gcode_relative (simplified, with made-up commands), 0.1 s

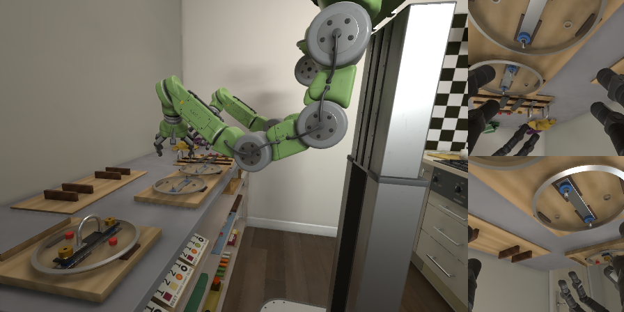R 549 -192 183, 34 50 -80, -83 55 -1, 126, tips 19 -74 147, 18 74 146, -18 74 146, -18 -74 146. L 564 -33 177, 24 -53 -81, 92 38 3, 91, tips 18 53 146, 18 -54 146, -18 -54 147, -18 53 147. Base. Camera 181 732 344, 20 -96 -22, -98 -21 3

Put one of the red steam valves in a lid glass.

T1 G91 G1 X-0.1 Y-0.5 Z-0.1
T2 G91 G1 X-0.1 Y-0.5 Z0.0 A0.0 B0.0 C0.0 S91.3
M100 (base) 15.8 -23.7 0.0
